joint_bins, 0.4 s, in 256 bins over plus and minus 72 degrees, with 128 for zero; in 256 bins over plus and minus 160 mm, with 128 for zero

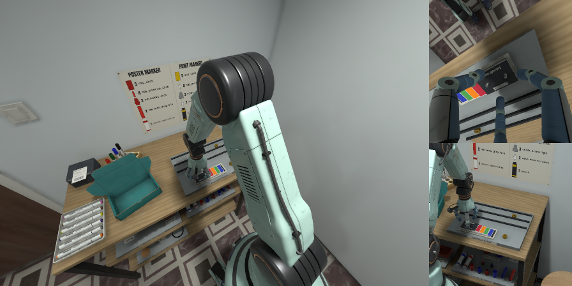R joints 5 24 118 1 30 -27, 410 -41 74, 1 0 -100, 94 35 0, 64, tips 0 -39 147, 35 20 146, -35 20 147. Torso joints 279. Base. Camera 36 159 713, 55 -45 -70, -63 -78 0

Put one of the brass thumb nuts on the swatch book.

133 129 122 129 133 105 73 128 133 128 125 126 128 132 126 128 128 128 128 128
